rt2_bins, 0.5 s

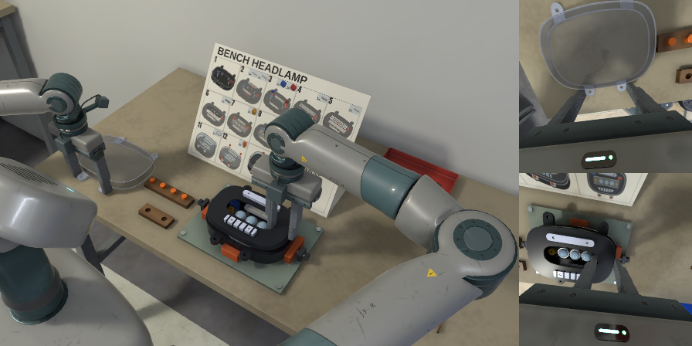R 505 -59 78, 0 0 -100, 12 -99 0, 40. L 365 431 14, 0 -1 -100, 10 -99 1, 98. Camera -15 -396 840, 57 44 -70, 62 -78 2

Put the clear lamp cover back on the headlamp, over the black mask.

0 128 128 122 128 128 128 255 128 128 128 128 128 128 81
